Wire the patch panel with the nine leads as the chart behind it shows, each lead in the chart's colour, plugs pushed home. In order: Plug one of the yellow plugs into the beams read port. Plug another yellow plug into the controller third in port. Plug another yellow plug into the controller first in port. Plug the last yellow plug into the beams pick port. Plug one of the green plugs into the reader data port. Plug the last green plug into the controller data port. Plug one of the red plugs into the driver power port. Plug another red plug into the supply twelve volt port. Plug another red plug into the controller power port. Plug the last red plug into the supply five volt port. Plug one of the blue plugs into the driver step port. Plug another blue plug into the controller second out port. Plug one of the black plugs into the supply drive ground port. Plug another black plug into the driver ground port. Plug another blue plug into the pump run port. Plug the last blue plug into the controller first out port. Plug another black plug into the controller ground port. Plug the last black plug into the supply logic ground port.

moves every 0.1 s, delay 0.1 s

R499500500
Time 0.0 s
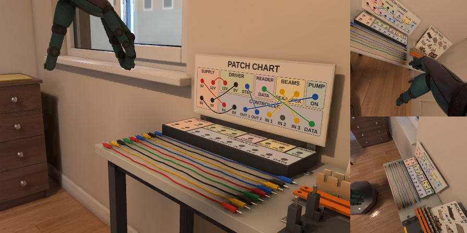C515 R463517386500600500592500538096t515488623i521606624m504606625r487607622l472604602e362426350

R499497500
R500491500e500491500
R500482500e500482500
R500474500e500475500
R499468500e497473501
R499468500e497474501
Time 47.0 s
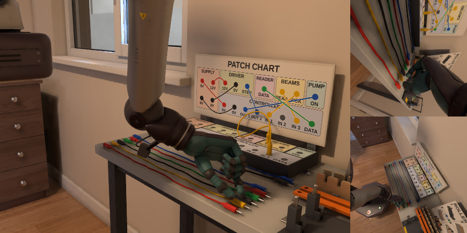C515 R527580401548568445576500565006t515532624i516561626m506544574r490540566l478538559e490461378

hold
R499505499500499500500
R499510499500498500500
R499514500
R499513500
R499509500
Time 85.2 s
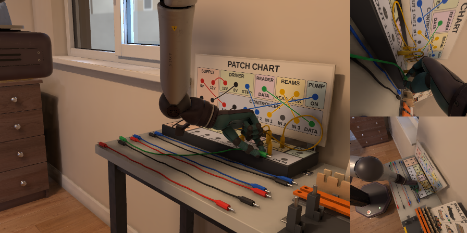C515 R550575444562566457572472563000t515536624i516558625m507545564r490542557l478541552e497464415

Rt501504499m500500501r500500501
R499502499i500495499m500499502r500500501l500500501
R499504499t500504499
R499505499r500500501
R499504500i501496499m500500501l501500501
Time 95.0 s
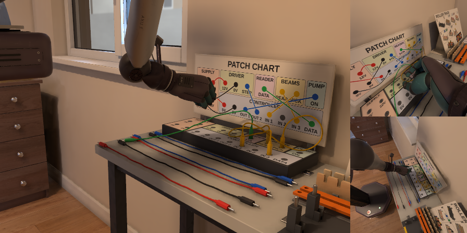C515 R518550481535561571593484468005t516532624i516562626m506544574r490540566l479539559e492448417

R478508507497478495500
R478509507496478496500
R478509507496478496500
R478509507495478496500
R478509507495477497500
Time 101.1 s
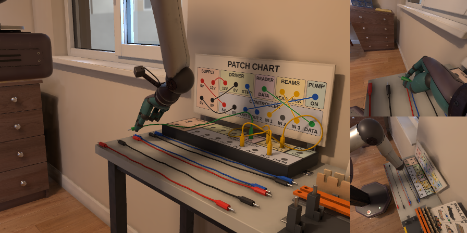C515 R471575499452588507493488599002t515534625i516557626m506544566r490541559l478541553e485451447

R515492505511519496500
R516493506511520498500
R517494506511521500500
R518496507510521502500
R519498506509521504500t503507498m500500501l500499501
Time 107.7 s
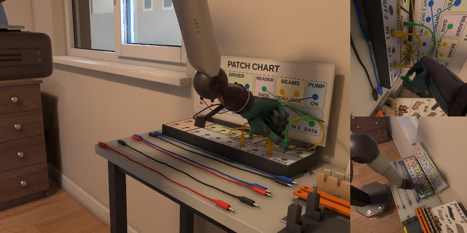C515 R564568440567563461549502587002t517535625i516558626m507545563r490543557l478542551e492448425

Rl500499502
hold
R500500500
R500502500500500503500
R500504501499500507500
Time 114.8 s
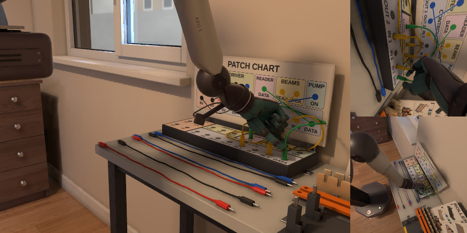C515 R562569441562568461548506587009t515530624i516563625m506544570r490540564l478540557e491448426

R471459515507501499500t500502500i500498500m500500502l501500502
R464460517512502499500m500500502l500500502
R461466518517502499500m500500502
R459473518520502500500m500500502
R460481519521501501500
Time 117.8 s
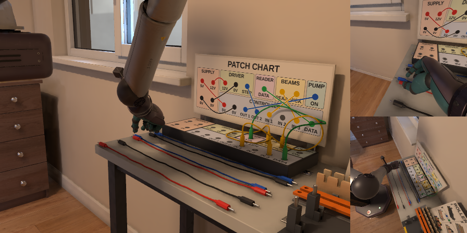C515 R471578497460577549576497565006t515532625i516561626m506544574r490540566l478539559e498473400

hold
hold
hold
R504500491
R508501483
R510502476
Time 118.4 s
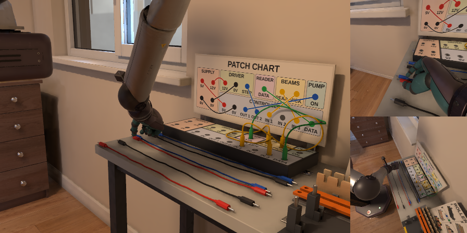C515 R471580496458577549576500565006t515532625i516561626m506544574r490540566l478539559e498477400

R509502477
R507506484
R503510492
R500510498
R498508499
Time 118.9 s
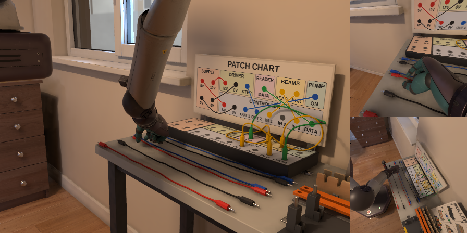C515 R475583489458577549576500565006t515532625i516561626m506544574r490540566l478539559e496480389

R495504499
R492501498
R489500498e500502500
R487500498
R487500498t499499500
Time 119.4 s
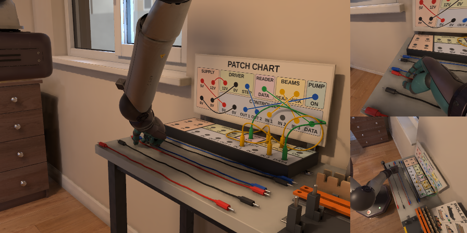C515 R472584489458577549576500565005t516533624i516561626m506544574r490540566l478539559e496481389

R488500498
R492500499
hold
R497497499t499498500
R498493499
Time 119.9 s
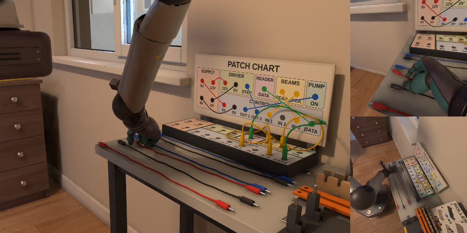C515 R469584488458577549576500565005t515533624i516561626m506544574r490540566l478539559e496482390

R499488500
R500486500
R499489500t500501500
hold
hold
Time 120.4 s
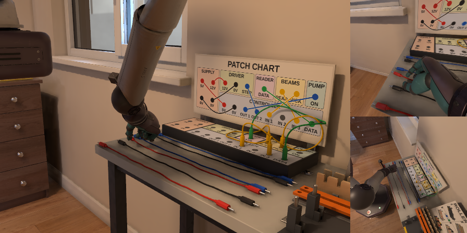C515 R469580488458577549576500565006t515532624i516561626m506544574r490540566l478539559e496478390

hold
hold
hold
R497495511498504501500t500499500i500501500
R494493521496508502500
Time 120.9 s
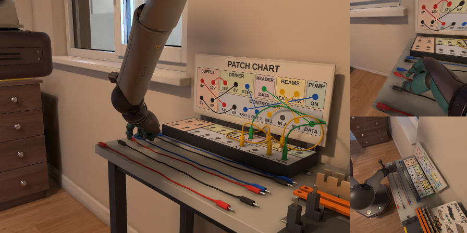C515 R468579489459577549577500564006t515532624i516561626m506544574r490540566l478539559e497476392

R490497526498511501500
R489505522502511499500
R492507512503508498500
R496504505
hold
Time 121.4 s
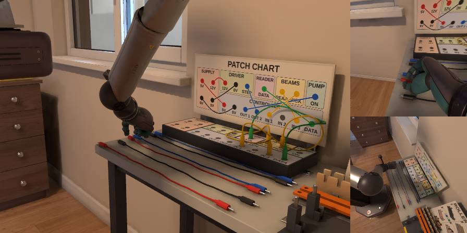C515 R465580497465577554584500554007t515532624i516562626m506544574r490540566l478539559e499478405

hold
hold
R499505499500501500500
R499510499
R498514499500501500500
R498513500
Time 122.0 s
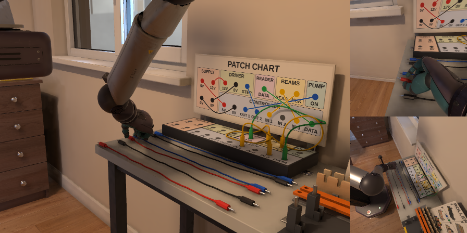C515 R465583497466576555585500552007t515532624i516562626m506544574r490540566l478539559e499482406

R499509500
hold
Rt499504500i500495500
hold
Ri500495500
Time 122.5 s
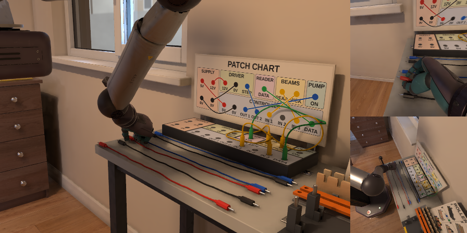C515 R466584497466576555585500552005t517532624i516560626m506544574r490540566l478539559e499484406

Rt498504500i500494500
Rt498504500i500493500
Rt498502499i500496498
Rt499506498i501492497m500499499r500500499l501500499
Rt500510496i502488495m500500497r500500497l501500497
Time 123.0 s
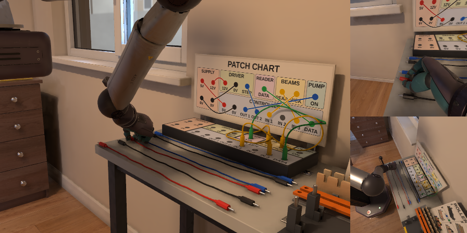C515 R466584498467576556585499552001t517535625i516558627m506544574r490540566l478539559e499484406

R498502499499500500500t500511496i502488495
R501491499501501498500t500512496i502487495m500500497r500500497l501500497
R505480500503501494500t499511497m500500497r500500497l501500498
R515473502506502489500t500510497i501489496m500500497l500500498
R525474505508501485500t500506498i500493498m500500497r500500497l500500498
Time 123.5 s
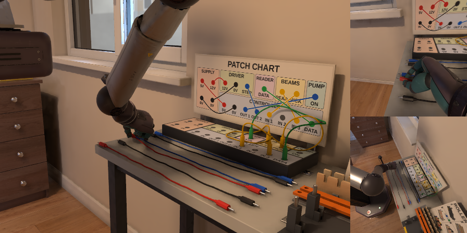C515 R467581498471576557586495551000t516536624i517556626m506544569r490540561l479539555e499482406

R536479509510499484500t500505499i500494499m500500497r500501498l500501498
R544483514509496485500
R547488517507491490500i501494498r500502499
R547493518504488495500t501506498
R539502515501488499500t501507498e499504489
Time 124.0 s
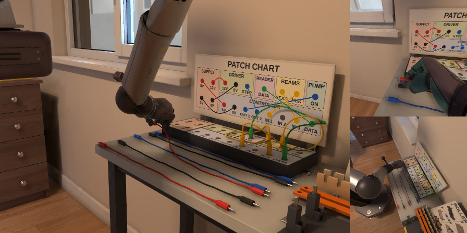C515 R485573504482573565579471554000t516535625i516556626m506544566r490541559l479541553e498479402

R528508511499490501500t501509498i501493498
R515509506t501509497i501491497m500500499
R507504502499497501500t501510497i502490497m500501498r499501498l500501499
R501501500500499500500t501506498i501493498
Rt501505498i501494498m500499500r499500500
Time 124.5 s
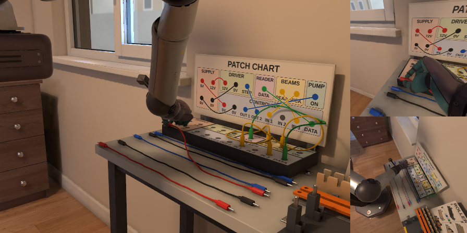C515 R494575508474574562572472563000t516536624i516557626m506545564r490542557l478541552e498481398

Rm500499501r500500501l500499501
Rm500499502
R499500500t501505499i501496499r500500501
R499502500t500505499m500500502r500499502l501500501
R499504500
R500505500l501500501
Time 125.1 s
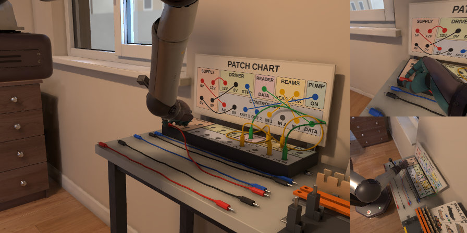C515 R494575508474574563573472563000t516535624i516557626m506544567r490542559l478540553e498482398

R500505500t500504499m500500501
R499505500t500503499r500500501l500500501
Rt499502500i500496499m500500502l500499502
Rt498502500r500500502
Rm500500502
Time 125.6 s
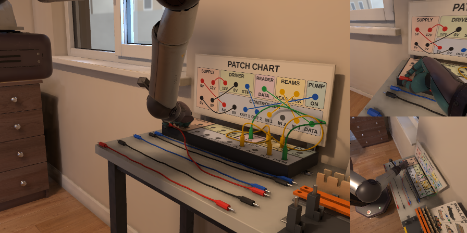C515 R495576508474573563573472563001t518535624i516558627m506544569r490541561l478540555e498483398

Rl501500501
Rt499502499m500500501r500499501
R498501499t500503499i501494498m500500501
R499495497498501495500t500508498i501490497
R500488495497501488500t500512496i502486495m500500497r500501497l500501498
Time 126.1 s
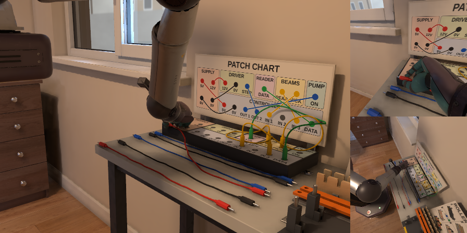C515 R495576508474573563573472563001t517535625i516558627m506544571r490540563l479539557e498483399

R501484495496502482500t500510497i501488496r500500497
R501485496494503480500t500507498i501492498m500500497r500500497l500500498
R501488498493504479500i501493498m500500497r500501498l500501498
R502491499492505479500t500508498i501492497r500501498
R502493499492505479500t501509497i502490496m500501498r500501498l500501498
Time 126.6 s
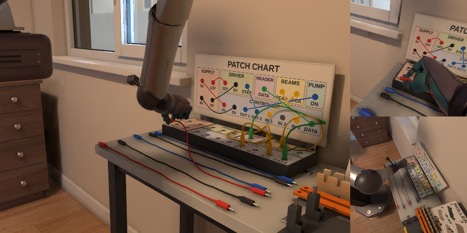C515 R496571506495581558566459563001t516535625i516557626m507544567r490541560l478540554e498472407

R503493500491505479500t501511496i502489496m500501498r500501498
R504493501490505479500t501512496i502489496m500501498r500501498l500500498e497490531
R506493502489506480500t501513496i502488496m500500498
R507494502488506481500
R509495503487505482500t501511496i502489496m500500499r500501499
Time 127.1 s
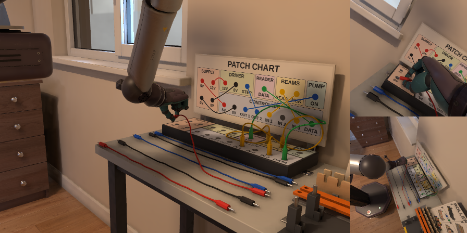C515 R499569506526585546556448564001t516535624i516557626m507545564r490542557l478541551e497466421

R511494503486505483500t501512496i502487495l500501500
R512494504485505484500t501511497i502488496
R514494504483505485500t501510497i501490497
R516494504482504486500t501509497i501491497
R518494504481503487500t501510497i501490497
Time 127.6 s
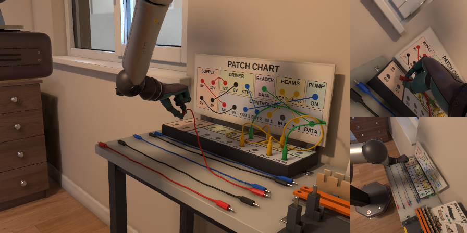C515 R505566507551583524548449572001t517535624i516557626m507545563r490543556l478542551e493461436

R520494504481502489500t500509497i501491497e486485524
R521494504480501490500t501510497i502490497e487485520
R522494503479500492500t501512497i502489496
R523495503478499493500t501510497i502490496
R523497502478498494500t501511497i502488496
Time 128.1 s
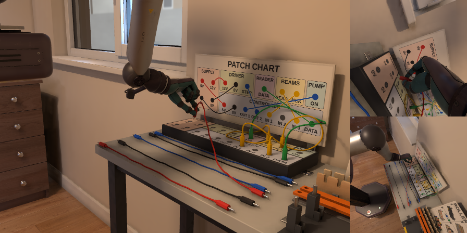C515 R515564508565576499542465584001t517535624i516557626m507545563r490543556l478542551e487454447

R524499501478496495500t501513496
R523501501479495496500
R521506500482495498500i501487495
R516511499485496499500
R510511499491497499500
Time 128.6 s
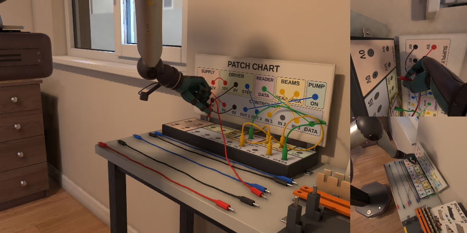C515 R527565508572566478535494594001t517535624i516557626m507545563r490543556l478542551e480450456

Rt500508497i502491497
R501501499t500505498i501494498m500500501r500499501
Rt500506498m500499502r500499502l501499501
Rl501499502
Rm500499502r500499502l501499502
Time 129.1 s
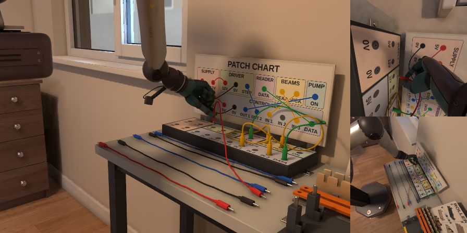C515 R528567508573564476533499595002t517534624i516557626m507545564r490542557l478542551e480451457

hold
hold
R499503499498500499500
R499506499497500498500
R499506499
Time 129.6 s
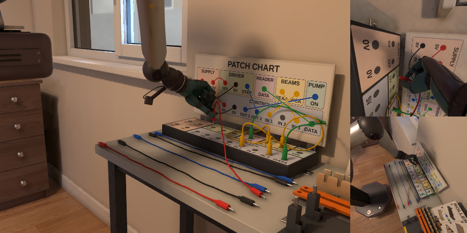C515 R528568508573564475533500595001t517534624i516557626m507544566r490542559l479541553e479452458

R500504499
R500503499500500499500
R500504499
hold
hold
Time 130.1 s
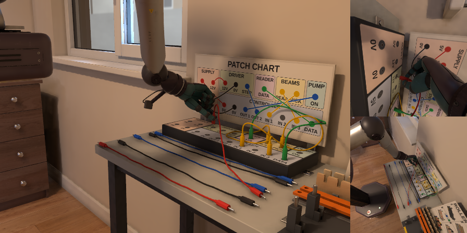C515 R528570508574562474533501595001t517534624i516557626m507544566r490542559l479541553e479454459

hold
hold
hold
hold
R499500498
hold
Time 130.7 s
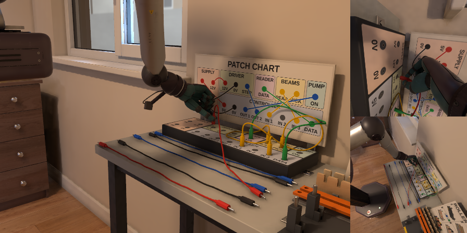C515 R528570508574562474533501595001t517535624i516557626m507544566r490542559l479541553e479454459

hold
hold
hold
R500500499
R500501499t500511497i502489497m500500501l500500501e503503497
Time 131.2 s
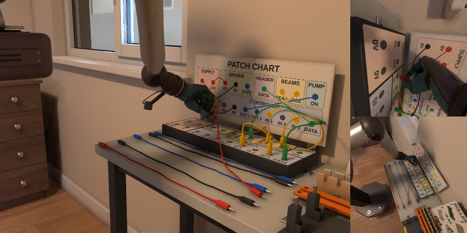C515 R528570508574562474533500595001t517535624i516557626m507544566r490542559l479541553e479454459

R499504498t501516495i503484494m500501500l501500500
R499508497t502520493i504479492m500501499r499501498l500500499
R498510497t502523491i504475489m500501498l500501498
R498511497t503526489i505472487m500500498
R498511497t503529487i506469484m500500498r500501498
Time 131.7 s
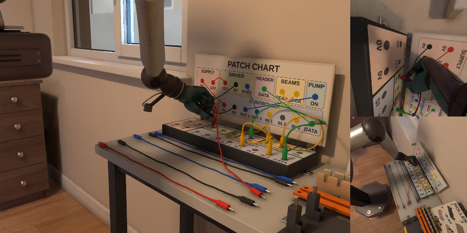C515 R528572508574562474533500595000t516536624i516557626m507545565r490542558l478541553e480456459

R498511496t505531485i506466482l500500499
R498510495t506532484i507465480
Rm500500499
hold
hold
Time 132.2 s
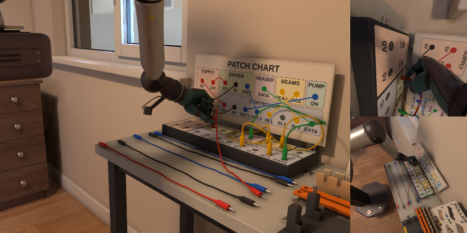C515 R528573508575561475532500595000t515537624i516557626m507545563r490543556l478542551e481458459

hold
R500502498t503518493i504479491
R501499500t500502500i500498500
R500496500t500498500i500502500
R498493500t500497500i500504500
R494486502t500495499i499506499m500500502r500499502l500500501
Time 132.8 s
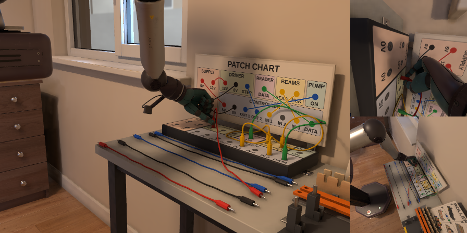C515 R528573508574562474533501595002t515535624i516560627m507545563r490543556l478542551e480457459

R488478503t500499500i500501499m500499505r500498504l501498502
R486468499500501502500t500499500i500501499l501498503
R487460491500503504500i500499500m500501504r500500504l500499502e491461487
R495457477500506506500m499501504r500500504l500499505e493455477
R502460463500508507500i500499500e494456470
